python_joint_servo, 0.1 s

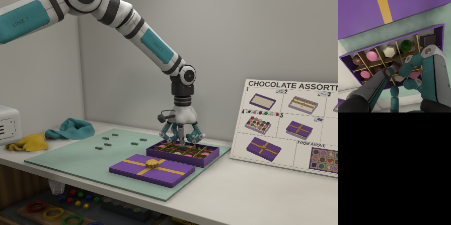R joints 17 55 75 0 50 -46, 681 -182 44, 0 0 -100, 87 49 0, 21, tips 0 1 146, 26 -8 108, 16 22 108, -16 22 108, -26 -8 109. Torso joints 734. Base. Camera -159 -847 401, 74 64 -21, 65 -76 -1
arm.servo_j([0.288, 0.966, 1.311, 0.006, 0.864, -0.805])
arm.gripper.move(0.021)
arm.move_thumb(0.000, 0.001, 0.146)
arm.move_index(0.026, -0.008, 0.108)
arm.move_middle(0.016, 0.022, 0.108)
arm.move_ring(-0.016, 0.022, 0.108)
arm.move_little(-0.026, -0.008, 0.109)
torso.move(0.734)
base.move(0.000, 0.000, 0.000)

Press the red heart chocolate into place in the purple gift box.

arm.servo_j([0.289, 0.967, 1.312, 0.005, 0.864, -0.805])
arm.gripper.move(0.023)
arm.move_thumb(0.000, -0.004, 0.149)
arm.move_middle(0.016, 0.022, 0.109)
arm.move_ring(-0.015, 0.022, 0.109)
